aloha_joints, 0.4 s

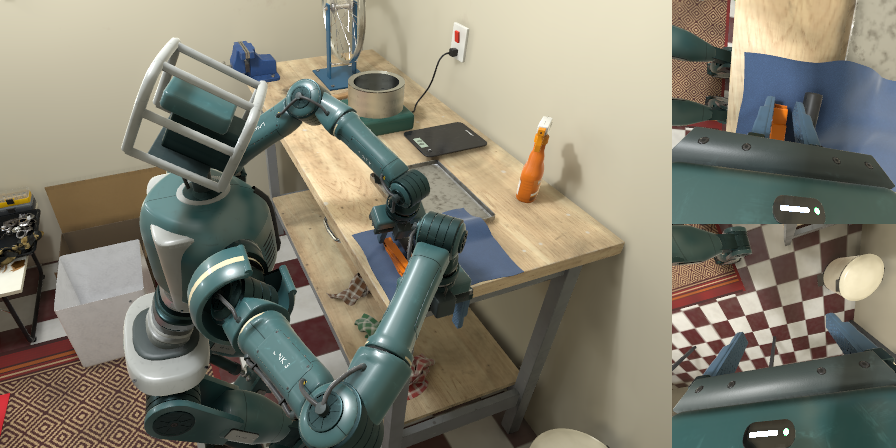R joints 135 77 -108 117 -69 109 -48, 338 -353 975, 0 0 -100, 100 -1 0, 110. L joints 128 -13 -121 75 -51 92 -24, 417 -30 913, 2 43 -90, 100 -7 -1, 26. Torso joints 245. Base. Camera 0 -842 1647, 26 75 -61, 94 -34 -1
[2.227, -0.230, -2.110, 1.309, -0.892, 1.611, -0.424, 0.24, 2.364, 1.348, -1.880, 2.042, -1.200, 1.903, -0.829, 1.00, 0.245, 0.000, 0.000, 0.000]

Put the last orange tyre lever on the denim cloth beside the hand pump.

[2.257, -0.212, -2.088, 1.303, -0.882, 1.648, -0.440, 0.24, 2.365, 1.348, -1.880, 2.043, -1.200, 1.903, -0.829, 1.00, 0.245, 0.000, 0.000, 0.000]
